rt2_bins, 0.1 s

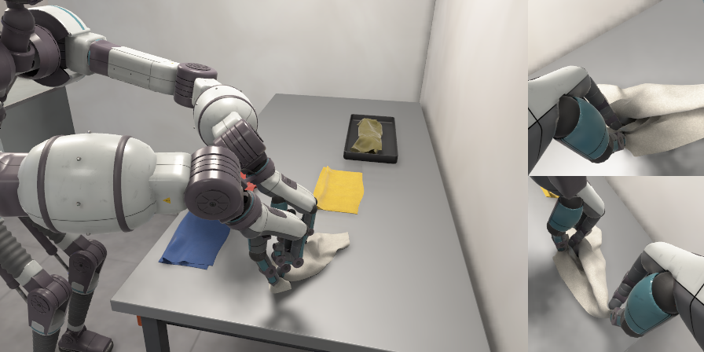R 908 -369 928, 0 0 -100, 78 62 0, 0, tips 17 51 151, 25 65 153, 9 56 79. L 905 -195 879, -2 -1 -100, -96 -28 2, 0, tips 22 -48 152, 25 -68 153, 9 -56 79. Base. Camera 1038 -983 1435, -22 87 -44, 97 24 0

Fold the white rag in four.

0 128 128 128 128 128 128 255 128 128 128 128 128 128 128 128 128 128 128 129 128 128 127 255 128 128 128 128 128 128 128 128 128 128 128 128
